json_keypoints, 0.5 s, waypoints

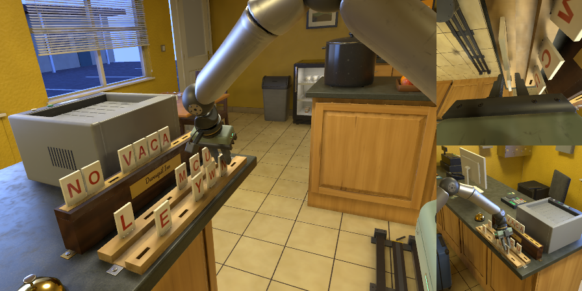R 613 -125 68, 0 -47 -88, 100 0 0, 24. Base. Camera 253 573 405, 44 -83 -35, -89 -45 -7
{"arm": {"points": [612.3, -67.8, 173.3, 590.5, -124.5, 67.5, 634.5, -124.6, 67.6]}, "base": [0.0, 0.0, 0.000]}

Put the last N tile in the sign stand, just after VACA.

{"arm": {"points": [612.1, -67.6, 173.5, 602.3, -124.3, 67.7, 622.3, -124.3, 67.8]}, "base": [0.0, -0.5, 0.000]}
